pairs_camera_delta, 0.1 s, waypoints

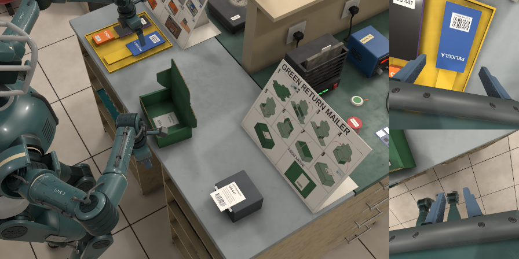R -155 96 1512, 14 53 83, 38 75 -54, 35. L -236 -381 1912, 13 51 85, 55 67 -49, 104. Base. Camera 2278, -1 -58 -82

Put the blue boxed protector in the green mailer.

R: position x=+0 y=-1 z=+0 rotation rx=-0.1 ry=+0.2 rz=+0.0 | L: position x=+17 y=+4 z=+26 rotation rx=+0.1 ry=+0.0 rz=+0.0 grip=-3 | base forward=+0 left=+0 turn_left=+0.0
